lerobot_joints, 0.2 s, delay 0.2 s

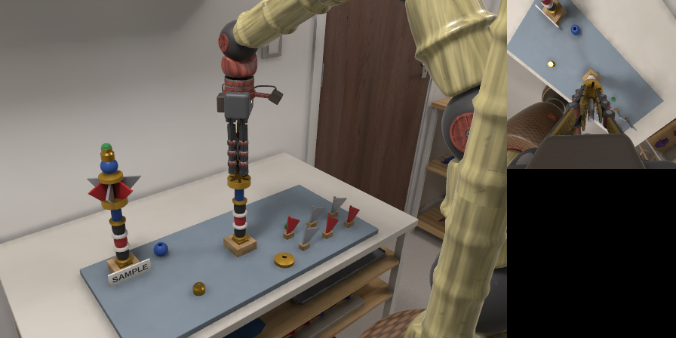R joints -3 10 18 91 0 62 -46, 596 33 1033, 0 0 -100, 75 -66 0, 16. Torso joints 139. Base. Camera -172 520 1471, 74 -51 -44, -56 -83 1
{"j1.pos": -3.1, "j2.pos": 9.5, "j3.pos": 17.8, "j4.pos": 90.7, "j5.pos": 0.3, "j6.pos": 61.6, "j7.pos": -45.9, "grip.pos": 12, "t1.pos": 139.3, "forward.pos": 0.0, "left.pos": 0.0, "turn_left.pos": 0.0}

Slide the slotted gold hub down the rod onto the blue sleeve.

{"j1.pos": -3.2, "j2.pos": 9.6, "j3.pos": 17.7, "j4.pos": 90.6, "j5.pos": 0.3, "j6.pos": 61.7, "j7.pos": -45.8, "grip.pos": 21, "t1.pos": 139.3, "forward.pos": -0.1, "left.pos": 0.1, "turn_left.pos": 0.0}
